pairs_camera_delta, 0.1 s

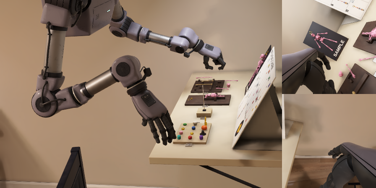R 53 113 1423, 8 84 54, 70 33 -63, 96, tips 15 -12 123, 26 105 124, 5 106 125, -16 106 122, -40 102 103. L 371 -122 2205, 36 74 57, -87 4 49, 16, tips 15 -22 109, 22 -64 110, 5 -43 74, -11 -40 67, -27 -37 59. Base. Camera 724, -11 -94 -32

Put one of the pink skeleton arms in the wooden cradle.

R: position x=+0 y=+0 z=+0 rotation rx=+0.1 ry=+0.0 rz=+0.0 thumb thumb_x=+0 thumb_y=+0 thumb_z=+0 index index_x=+0 index_y=+0 index_z=+0 ring ring_x=+0 ring_y=+0 ring_z=+0 | L: position x=+3 y=+36 z=-4 rotation rx=-6.3 ry=+0.7 rz=+9.6 grip=-10 thumb thumb_x=+0 thumb_y=-9 thumb_z=+0 index index_x=+0 index_y=+4 index_z=+0 middle middle_x=+0 middle_y=+0 middle_z=+0 ring ring_x=+0 ring_y=+0 ring_z=+0 little little_x=+0 little_y=+0 little_z=+0 | base forward=+0 left=+0 turn_left=+0.0
